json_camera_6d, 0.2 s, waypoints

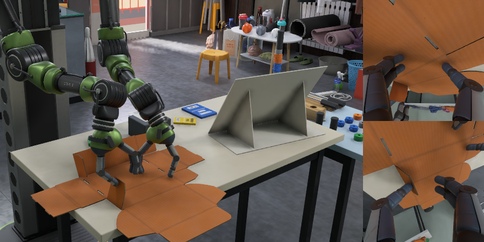R -165 153 1386, 39 86 33, 78 -50 37, 45, tips 0 -32 145, 12 30 146, -12 31 147. L -81 156 1537, -13 99 -2, 99 12 -10, 76, tips 0 47 146, 12 -46 146, -12 -46 147. Base. Camera 1555, 3 -92 -38
{"right": {"position": [-0.165, 0.153, 1.386], "rotation": [-0.485, -0.110, 0.867, 0.781, -0.501, 0.373], "gripper": 0.045, "thumb": [0.000, -0.032, 0.145], "index": [0.012, 0.030, 0.146], "middle": [-0.012, 0.031, 0.147]}, "left": {"position": [-0.081, 0.156, 1.537], "rotation": [0.095, 0.035, 0.995, 0.987, 0.125, -0.099], "gripper": 0.076, "thumb": [0.000, 0.047, 0.146], "index": [0.012, -0.046, 0.146], "middle": [-0.012, -0.046, 0.147]}, "base": [0.000, 0.000, 0.000]}

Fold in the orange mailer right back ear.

{"right": {"position": [-0.143, 0.160, 1.412], "rotation": [-0.553, -0.082, 0.829, 0.751, -0.480, 0.453], "gripper": 0.045, "thumb": [0.000, -0.032, 0.145], "index": [0.012, 0.030, 0.146], "middle": [-0.012, 0.030, 0.147]}, "left": {"position": [-0.081, 0.166, 1.542], "rotation": [0.096, 0.031, 0.995, 0.987, 0.130, -0.099], "gripper": 0.075, "thumb": [0.000, 0.049, 0.146], "index": [0.012, -0.040, 0.147], "middle": [-0.012, -0.046, 0.147]}, "base": [0.000, 0.000, 0.000]}
